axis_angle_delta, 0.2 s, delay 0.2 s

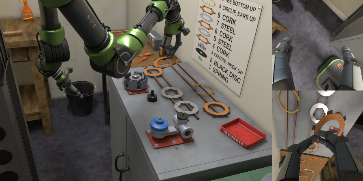R 557 128 1077, -4 -2 -100, -93 -37 4, 1, tips 0 -8 144, 12 10 146, -12 9 146. L 145 509 738, 33 33 -88, 63 -77 -5, 126, tips 0 75 145, 12 -74 147, -12 -74 147. Base. Camera 86 -822 1500, 27 82 -50, 95 -31 2

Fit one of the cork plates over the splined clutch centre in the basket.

right position: 3.6 6.6 -6.2; rotation: 0.08 -0.15 0.99 3.3; gripper: 0.4; thumb: 0.0 -0.3 0.2; index: 0.0 0.0 0.1; middle: 0.0 0.0 0.1
left position: 0.0 0.0 0.0; rotation: 0.85 -0.52 -0.06 0.1
base: 0.0 0.0 0.0
